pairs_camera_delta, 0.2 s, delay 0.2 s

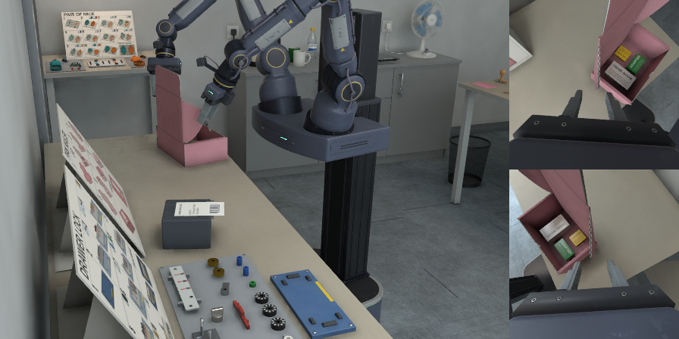R -318 -265 2059, -4 99 -14, -100 -3 8, 48. L -146 -157 1782, -44 74 51, 43 -32 85, 44. Base. Camera 659, 1 -93 -35

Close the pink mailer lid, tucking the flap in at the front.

R: position x=-33 y=+3 z=+11 rotation rx=-17.6 ry=-16.5 rz=-8.4 grip=+2 | L: position x=-10 y=+18 z=-28 rotation rx=+10.3 ry=+12.1 rz=+19.1 grip=+6 | base forward=+0 left=+0 turn_left=+0.0
